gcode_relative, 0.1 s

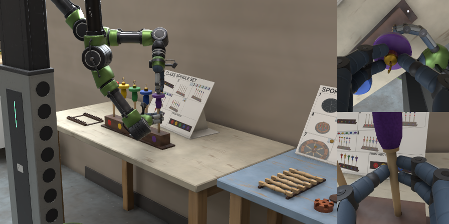R 378 -277 145, 99 14 0, 14 -99 0, 6, tips 0 -12 145, 12 12 146, -12 12 146. L 383 -279 264, 3 2 -100, -80 -60 -4, 12, tips 0 15 144, 12 -14 145, -12 -16 145. Base. Camera -1141 -1767 740, 70 66 -26, 68 -73 0

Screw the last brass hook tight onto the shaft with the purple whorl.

T1 G91 G1 X0.1 Y0.3 Z-0.4 A-0.2 B-0.1 C-3.0 S0.0
T2 G91 G1 X0.4 Y-0.9 Z0.1 A0.0 B-0.2 C12.3 S11.7
